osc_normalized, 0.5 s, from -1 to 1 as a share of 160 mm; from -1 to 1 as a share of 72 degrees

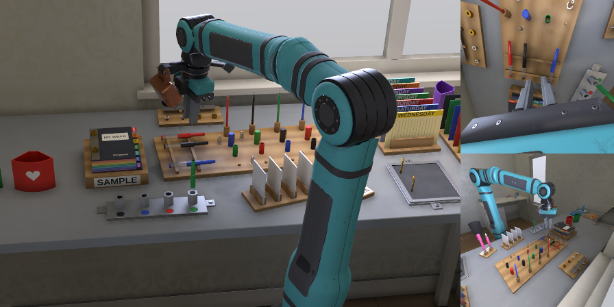R 426 330 139, 6 9 -99, -72 -69 -10, 17. Camera -1189 -23 1047, 84 13 -52, 17 -98 3

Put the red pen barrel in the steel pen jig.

[0.437, 0.074, -0.226, 0.206, 0.094, -0.163, 0.69]
